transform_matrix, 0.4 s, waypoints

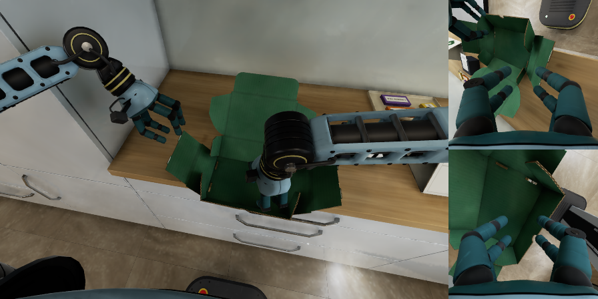R 357 -42 120, 15 1 -99, -92 -38 -14, 44, tips 19 -32 131, 19 29 130, -19 29 131, -19 -29 131. L 437 203 197, -3 -56 -83, -15 82 -55, 36, tips 18 26 131, 19 -26 131, -19 -26 131, -19 26 131. Base. Head 10 53. Camera 127 15 563, 59 11 -80, 17 -98 0
right matrix: 0.374 -0.916 0.148 0.357 -0.926 -0.377 0.008 -0.042 0.048 -0.140 -0.989 0.120; gripper: 0.044; thumb: 0.019 -0.032 0.131; index: 0.019 0.029 0.130; middle: -0.019 0.029 0.131; ring: -0.019 -0.029 0.131
left matrix: -0.988 -0.149 -0.029 0.437 -0.107 0.822 -0.560 0.203 0.107 -0.550 -0.828 0.197; gripper: 0.036; thumb: 0.018 0.026 0.131; index: 0.019 -0.026 0.131; middle: -0.019 -0.026 0.131; ring: -0.019 0.026 0.131
base: 0.000 0.000 0.000
head: 0.176 0.920

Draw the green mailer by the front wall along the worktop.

right matrix: -0.017 -0.967 0.253 0.311 -1.000 0.015 -0.012 -0.044 0.008 -0.253 -0.967 0.090; gripper: 0.031; thumb: 0.019 -0.026 0.131; index: 0.019 0.026 0.131; middle: -0.019 0.026 0.131; ring: -0.019 -0.026 0.131
left matrix: -0.988 -0.149 -0.029 0.437 -0.107 0.822 -0.560 0.203 0.107 -0.550 -0.828 0.196
